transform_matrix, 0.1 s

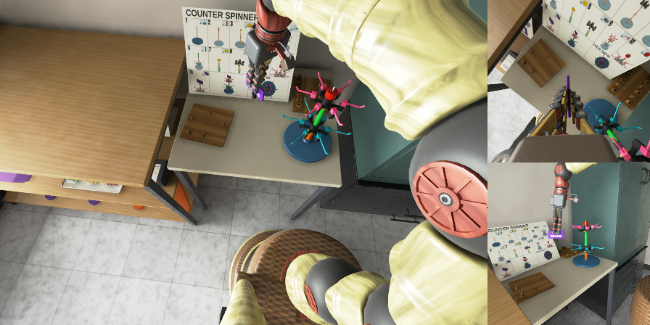R 511 289 243, 12 14 -98, 75 -66 -1, 5. Base. Camera 34 209 731, 41 10 -91, 24 -97 0
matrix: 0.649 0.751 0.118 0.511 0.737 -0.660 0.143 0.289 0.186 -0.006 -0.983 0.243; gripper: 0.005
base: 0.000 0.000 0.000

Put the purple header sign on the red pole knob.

matrix: 0.527 0.845 0.089 0.507 0.832 -0.535 0.148 0.245 0.173 -0.003 -0.985 0.274; gripper: 0.000
